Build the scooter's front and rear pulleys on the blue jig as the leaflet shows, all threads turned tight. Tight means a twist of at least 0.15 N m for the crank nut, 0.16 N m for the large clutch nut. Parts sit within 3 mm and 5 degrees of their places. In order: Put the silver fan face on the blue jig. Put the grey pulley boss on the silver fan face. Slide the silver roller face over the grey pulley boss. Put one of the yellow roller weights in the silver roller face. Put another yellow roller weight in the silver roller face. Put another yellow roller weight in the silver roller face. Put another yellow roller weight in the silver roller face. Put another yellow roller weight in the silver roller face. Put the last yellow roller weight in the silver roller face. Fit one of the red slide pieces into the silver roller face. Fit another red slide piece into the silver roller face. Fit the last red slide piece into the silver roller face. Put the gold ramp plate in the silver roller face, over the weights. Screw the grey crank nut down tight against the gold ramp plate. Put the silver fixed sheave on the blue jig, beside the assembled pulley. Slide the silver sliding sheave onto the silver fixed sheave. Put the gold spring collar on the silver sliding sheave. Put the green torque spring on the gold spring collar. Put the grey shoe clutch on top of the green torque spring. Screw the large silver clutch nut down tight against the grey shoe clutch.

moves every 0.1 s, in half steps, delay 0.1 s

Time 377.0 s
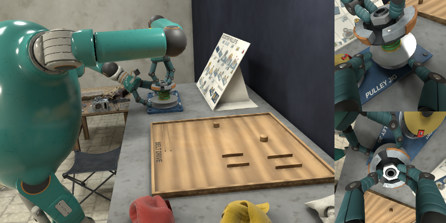C520 R488581567501600499585500553030t500476645i512523646m488523646e501531494 L477601573579555474453527416080t500549645i512452647m488452647e373552633

R503500500500600500500
R503500500500602500500
R501502499501600499500
R501502499501598499500
R501500499500600500500
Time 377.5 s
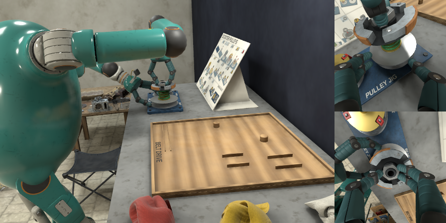C520 R488581568501600499593499462030t500476645i512523646m488523646e501532494 L477601573579555474453527416080t500549645i512452647m488452647e373552633

R501502499500600500500
R501502499501600501500
R500500497501600501500
R500500497500600500500
R500502500500600500500
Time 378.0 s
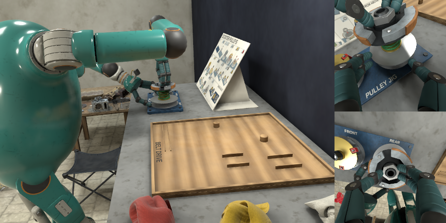C520 R488581567501600500523500403030t500476645i512523646m488523646e501533494 L477601573579555474453527416080t500549645i512452647m488452647e373552633

R500502500500600500500
R499500499500596500500
R499500499500580500500
R499502499501558501500 Lt500496501
R499502499501530501500
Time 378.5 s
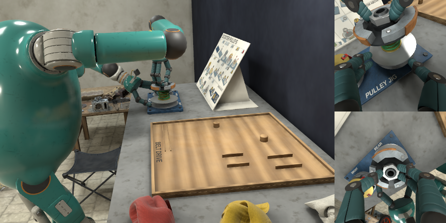C520 R488581567501600499439500421029t500476645i512522646m488523646e501533494 L477601573579555474453527416079t500549645i512452647m488452647e373552633

R499500501500510500500
R499500501
hold
R500500500499500501500t500513496i500492498m500490497
R499500501497506503500t500516495i500490497m500488496
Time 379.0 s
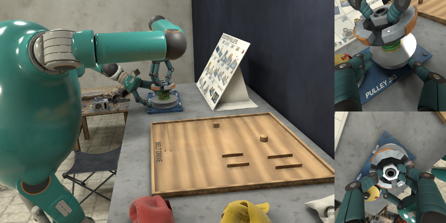C520 R488581567501600499428501431029t500476645i512522646m488523646e501534494 L477601573579555474453527416080t500549646i512452647m488452647e373552633

R499500501497516503500i500489497
R499500501499528504500
R499500501499536504500m500487496
R499500501500538503500
R499500501500536500500
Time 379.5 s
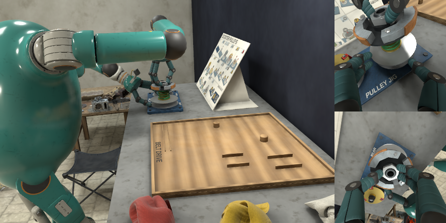C520 R488581567499600497416497446028t500476645i512521646m488523646e500534495 L477601573579555474453527416080t500549646i512452647m488452647e373552633

R499500501500532500500
R499500504501530501500
R499500504501528501500
R499500504501526501500
R499500504501526501500 Lt500496500
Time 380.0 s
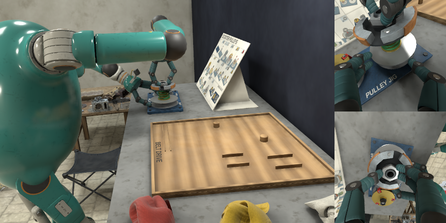C520 R488581567498600498404498473028t500476645i512520646m488523646e501534494 L477601573579555474453527416079t500549646i512452647m488452647e373552633

R499500504501524501500
R502500504500520500500t500516494i500492497
R500500506500516500500
hold
hold
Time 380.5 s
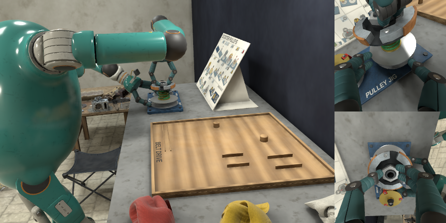C520 R488581566498600498400498492028t500476645i512519646m488524646e501535494 L477601573579555474453527416079t500548645i512452647m488452647e373552633

hold
R500500506501506501500 Lt500498501
R500500506501510501500
R500500506501516501500i500494498
R500500506503518500500
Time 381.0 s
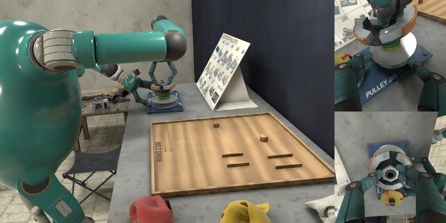C520 R488581566498600498400497495028t500476645i512519646m488524646e501535494 L477601573579555474453528416079t500548645i512452647m488452647e373552633

R500500508503516500500
R500500508501512501500 Lt500498501
R500500508500508500500t500516495m500484495 Lt500499501
hold
hold
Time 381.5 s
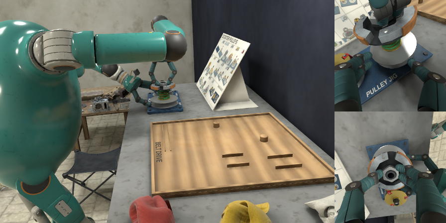C520 R488581566498600499400498505028t500476645i512519646m488525647e501535494 L477601573579555474453528416078t500548646i512452647m488452647e373551633

R500500508503504500500t500508498i500497499m500492498
R500498508t500500499i500501500m500500501 L506504500t500500501
R500482508t500499500i500502500m500502500 L493496499
R500462508t500498500i500503500m500503500 L477484495
R500438506t500497500i500503500m500504500e500452506 L460470490t500501500
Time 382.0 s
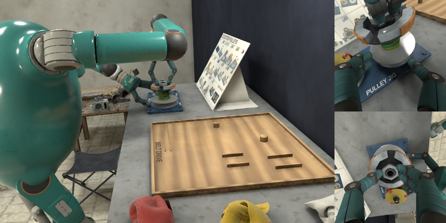C520 R488579567498600500400498507031t500475645i512521646m488526647e501534494 L475600573579555475453528416079t500548646i512452647m488452647e373552634

R499422501t500494500i500508500e499434504 L447462486t500501499
R500412500i500508501m500503500e494426503 L453466489
R500414500e493428502 L467478494
R500428500e492438500 L480488495
R500446500e492450500 L487492496
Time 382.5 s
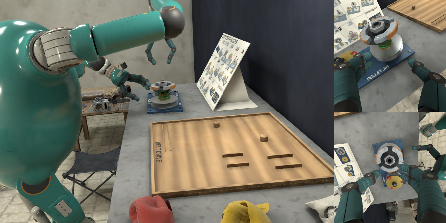C520 R488557567498600500400498507044t500469645i512529647m488530647e500517495 L464592570580555476454529416079t500549646i512452647m488452647e365549637

R500466500i500501500e493468499
R500492500 L497500500
hold
hold
hold
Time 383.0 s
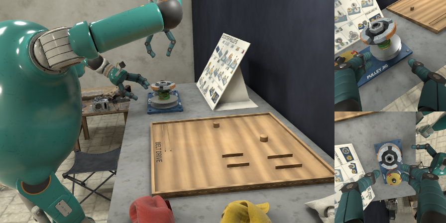C520 R488551567498600499400498507044t500469645i512530647m488531647e499510495 L463591570580555475454529416080t500549646i512452647m488452647e364548637

R500500500
hold
R500500500
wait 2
L486482503
L472464506
L462450511
L457446514
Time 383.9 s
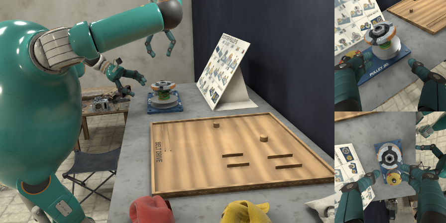C520 R488551567498600499400498507044t500469645i512530647m488531647e499510495 L459586571580555475454529416080t500549646i512452647m488452647e361545639

L462452511
L472464506
L486482503
R500500500 L496494502
hold
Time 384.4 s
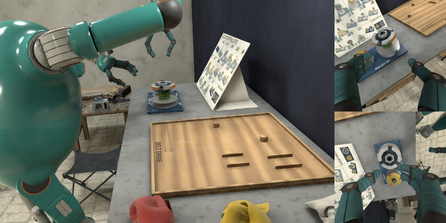C520 R488551567498600499400498507044t500469645i512530647m488531647e499510495 L451576573580555475454529416080t500549646i512452647m488452647e353535641

hold
hold
hold
hold
hold
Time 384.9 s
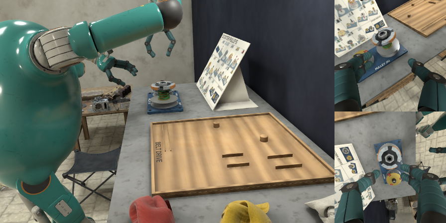C520 R488551567498600499400498507044t500469645i512530647m488531647e499510495 L451576573580555475454529416080t500549646i512452647m488452647e353535641

hold
hold
hold
hold
hold
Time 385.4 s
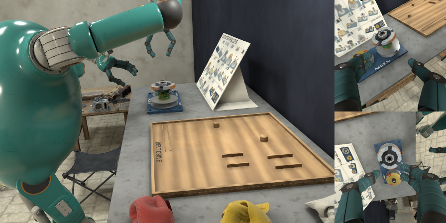C520 R488551567498600499400498507044t500469645i512530647m488531647e499510495 L451576573580555475454529416080t500549646i512452647m488452647e353535641

done
